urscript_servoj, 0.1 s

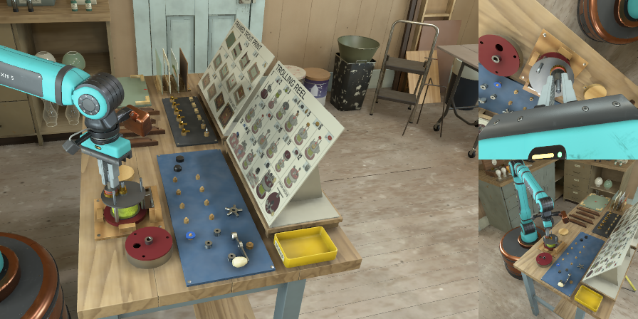R joints 50 -7 106 0 81 -76, 402 -402 110, 0 0 -100, -45 89 0, 15. Camera 113 -1252 742, 53 65 -54, 80 -60 6
servoj([0.8691, -0.1141, 1.8453, 0.0050, 1.4095, -1.3330])
rq_move(221)

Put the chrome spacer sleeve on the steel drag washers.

servoj([0.8694, -0.1136, 1.8454, 0.0048, 1.4103, -1.3333])
rq_move(198)
